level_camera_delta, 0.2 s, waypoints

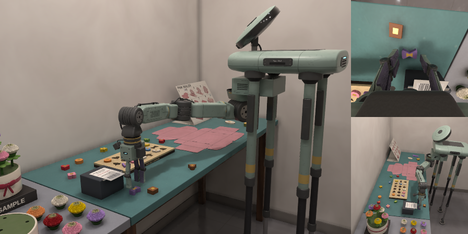R -163 481 1099, 0 100 0, -50 0 -87, 53. Base. Camera 1331, 0 22 98, 100 2 0

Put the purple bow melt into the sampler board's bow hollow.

R500518500 B499500500
